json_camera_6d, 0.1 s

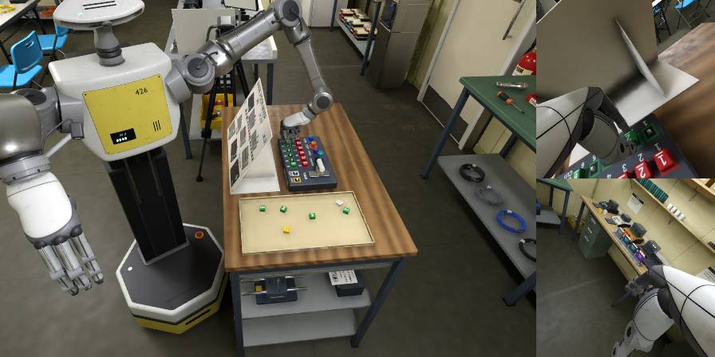R -313 124 548, -3 72 69, 57 58 -58, 104, tips 9 -10 133, 25 112 135, 7 113 135, -11 113 131. L 85 -162 1380, -8 73 68, 99 -4 15, 6, tips 16 -34 134, 17 -63 135, 7 -49 68, -11 -46 60. Base. Camera 899, 3 -72 -69
{"right": {"position": [-0.313, 0.124, 0.548], "rotation": [0.823, -0.372, 0.429, 0.567, 0.581, -0.584], "gripper": 0.104, "thumb": [0.009, -0.010, 0.133], "index": [0.025, 0.112, 0.135], "middle": [0.007, 0.113, 0.135], "ring": [-0.011, 0.113, 0.131]}, "left": {"position": [0.085, -0.162, 1.380], "rotation": [-0.131, -0.686, 0.715, 0.988, -0.035, 0.148], "gripper": 0.006, "thumb": [0.016, -0.034, 0.134], "index": [0.017, -0.063, 0.135], "middle": [0.007, -0.049, 0.068], "ring": [-0.011, -0.046, 0.060]}, "base": [0.000, 0.000, 0.000]}

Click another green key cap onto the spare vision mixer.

{"right": {"position": [-0.314, 0.124, 0.548], "rotation": [0.823, -0.372, 0.429, 0.567, 0.581, -0.584], "gripper": 0.104, "thumb": [0.009, -0.010, 0.133], "index": [0.025, 0.112, 0.135], "middle": [0.007, 0.113, 0.135], "ring": [-0.011, 0.113, 0.131]}, "left": {"position": [0.085, -0.162, 1.380], "rotation": [-0.136, -0.686, 0.715, 0.988, -0.038, 0.151], "gripper": 0.000, "thumb": [0.021, -0.071, 0.117], "index": [0.024, -0.028, 0.116], "middle": [0.007, -0.049, 0.067], "ring": [-0.011, -0.045, 0.061]}, "base": [0.000, 0.000, 0.000]}
